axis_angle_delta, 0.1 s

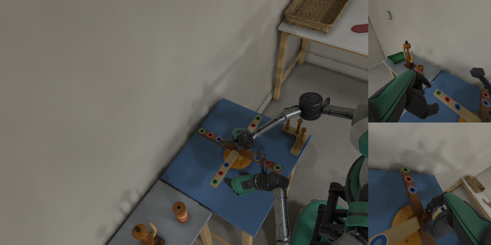R 599 -67 120, 0 0 -100, 51 -86 0, 23, tips 14 26 124, 24 64 125, 6 64 126, -10 41 57, -22 41 53. L 534 147 233, 45 -45 -77, -71 -71 0, 28, tips 16 -17 125, 16 -77 126, 7 -43 74, -10 -40 66, -21 -39 59. Base. Camera 314 674 1401, 36 -48 -80, -89 -43 -15

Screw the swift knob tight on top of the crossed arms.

right position: 0.0 0.1 -0.2; rotation: -0.01 0.13 -0.99 3.9; gripper: 2.4; thumb: 0.1 -0.1 0.0; index: 0.0 0.1 0.0; middle: 0.0 0.0 0.0; ring: 0.0 0.0 0.0; little: 0.1 0.0 0.1
left position: 0.0 0.0 0.0; gripper: 2.8; thumb: 0.0 0.0 0.0; index: 0.0 0.0 0.0; middle: -0.1 0.0 0.0; ring: 0.0 0.0 -0.1; little: 0.0 0.0 0.0
base: 0.0 0.0 0.0
